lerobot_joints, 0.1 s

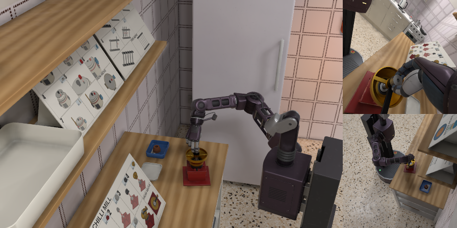R joints 110 47 -102 91 136 -73 -62, 471 -121 170, 0 1 -100, -19 98 1, 20, tips 12 22 104, 20 56 105, 5 54 105, -8 34 53, -18 33 48. Torso joints 599. Base. Camera -122 1212 1281, 40 -74 -53, -89 -46 -3
{"j1.pos": 109.6, "j2.pos": 47.2, "j3.pos": -101.9, "j4.pos": 91.0, "j5.pos": 135.5, "j6.pos": -73.1, "j7.pos": -62.5, "grip.pos": 25, "thumb_x.pos": 12.2, "thumb_y.pos": 22.3, "thumb_z.pos": 104.2, "index_x.pos": 19.8, "index_y.pos": 55.8, "index_z.pos": 105.3, "middle_x.pos": 4.7, "middle_y.pos": 54.2, "middle_z.pos": 104.6, "ring_x.pos": -8.0, "ring_y.pos": 33.7, "ring_z.pos": 53.0, "little_x.pos": -17.9, "little_y.pos": 33.1, "little_z.pos": 47.9, "t1.pos": 598.5, "forward.pos": 0.0, "left.pos": 0.0, "turn_left.pos": 0.0}

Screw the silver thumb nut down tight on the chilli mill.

{"j1.pos": 113.4, "j2.pos": 51.5, "j3.pos": -105.1, "j4.pos": 99.6, "j5.pos": 128.5, "j6.pos": -62.1, "j7.pos": -42.3, "grip.pos": 7, "thumb_x.pos": 14.4, "thumb_y.pos": 39.3, "thumb_z.pos": 98.7, "index_x.pos": 18.2, "index_y.pos": 45.7, "index_z.pos": 102.4, "middle_x.pos": 4.9, "middle_y.pos": 45.5, "middle_z.pos": 101.8, "ring_x.pos": -8.0, "ring_y.pos": 33.8, "ring_z.pos": 51.4, "little_x.pos": -17.0, "little_y.pos": 34.2, "little_z.pos": 46.3, "t1.pos": 598.5, "forward.pos": 0.0, "left.pos": 0.1, "turn_left.pos": 0.0}
